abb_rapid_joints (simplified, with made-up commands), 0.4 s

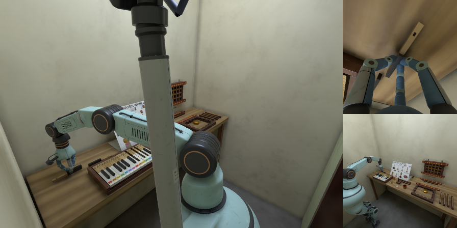R joints -20 68 39 -3 67 21, 635 235 31, -1 -1 -100, 100 0 -1, 5, tips 0 -17 146, 5 5 146, -6 5 145. Torso joints 283. Base. Camera -252 411 649, 61 -70 -37, -75 -66 1
MoveAbsJ [-19.8,68.1,38.8,-3.3,67.0,21.0], v10, fine, tool0;
g_MoveTo 4.9;
Set_thumb [0.0,-16.9,146.3];
Set_index [5.0,4.8,145.7];
Set_middle [-5.7,4.9,144.8];
Set_torso [282.8];
Set_base [0.0,0.0,0.0];

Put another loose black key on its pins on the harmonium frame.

MoveAbsJ [-19.8,66.6,39.3,-3.3,68.0,21.0], v40, fine, tool0;
g_MoveTo 24.1;
Set_thumb [0.0,9.3,130.5];
Set_index [-23.0,-13.2,119.7];
Set_middle [21.3,-12.1,120.8];
Set_base [0.1,0.0,0.0];
